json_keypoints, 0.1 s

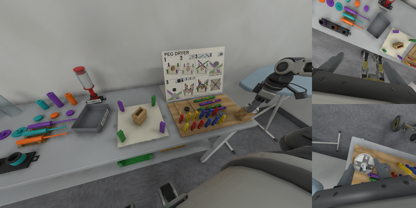R 247 -626 97, 0 0 -100, -34 94 0, 54. L 437 230 425, 0 0 -100, 0 -100 0, 110. Base. Head -24 45. Camera 114 -33 475, 65 -29 -71, -41 -91 0
{"right": {"points": [246.7, -626.1, 216.9, 259.1, -661.0, 96.9, 234.2, -591.2, 96.9]}, "left": {"points": [437.2, 229.7, 544.6, 437.2, 164.7, 424.6, 437.2, 294.7, 424.6]}, "base": [0.0, 0.0, 0.000], "head": [-0.419, 0.784]}

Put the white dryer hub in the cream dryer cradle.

{"right": {"points": [246.6, -626.2, 219.9, 257.4, -656.3, 99.9, 235.9, -595.9, 99.9]}, "base": [0.1, 0.0, 0.000]}
